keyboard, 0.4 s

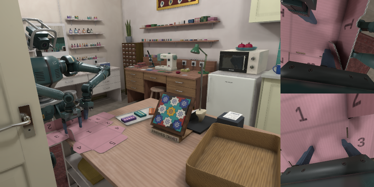R -449 542 1075, 1 100 -1, -63 0 -78, 92. L -408 530 1216, -12 98 -14, -75 0 66, 0. Base. Camera 557, -1 29 96, 100 4 0

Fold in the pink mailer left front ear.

L> d62 r2 w18 i7 q7 l6
